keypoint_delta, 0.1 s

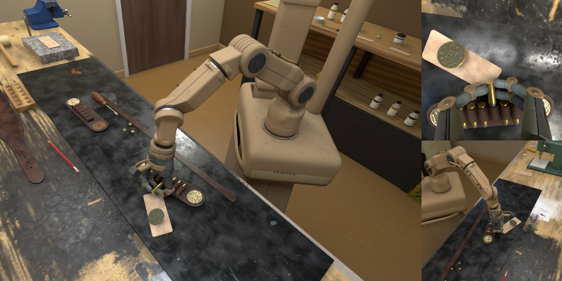R -86 565 412, -14 97 -19, -80 0 60, 7, tips 0 -12 108, 10 9 110, -10 10 108. Camera 583, 7 67 74, 99 -11 0

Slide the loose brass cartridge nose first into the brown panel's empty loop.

R503500504494500504505500496t500504498i500495498m500495497
